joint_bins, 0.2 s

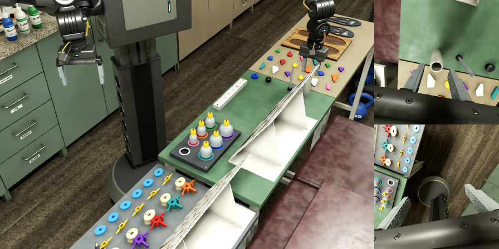R joints 140 54 -122 139 -76 26 -165, 364 -342 382, 0 0 -100, -42 -91 0, 110. L joints 95 80 -119 89 -65 1 37, 378 629 128, 0 0 -100, -88 -47 0, 48. Torso joints 813. Base. Camera 1532 -535 1125, -69 33 -64, 45 89 -2

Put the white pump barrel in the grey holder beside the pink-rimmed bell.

128 128 128 128 128 128 128 255 114 122 125 121 144 129 128 90 128 128 128 128
